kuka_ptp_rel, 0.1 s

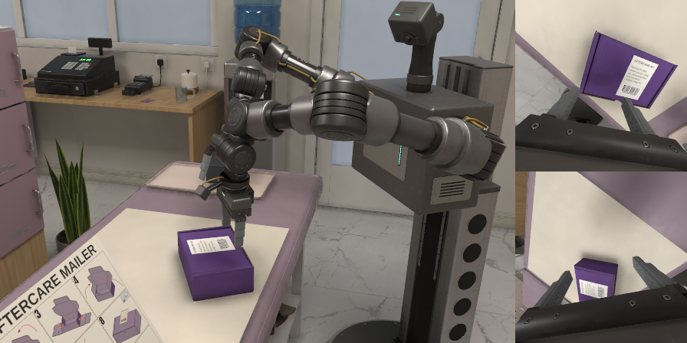R joints 120 33 -118 120 -62 -2 71, 531 -212 186, 33 8 -94, -91 -23 -34, 110. L joints 112 10 -116 86 -60 25 -6, 572 71 163, 0 -14 -99, 8 -99 14, 78. Torso joints 587. Base. Camera 852 1138 736, -29 -89 -36, -95 30 1

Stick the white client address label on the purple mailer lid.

R: PTP_REL {A1 -0.04, A2 0.01, A3 -0.01, A4 0.09, A5 0.01, A6 -0.11, A7 0.06}
R: GRIP(110.0)
L: PTP_REL {A1 1.47, A2 2.29, A3 -1.07, A4 1.33, A5 0.30, A6 0.81, A7 -0.15}
L: GRIP(109.9)
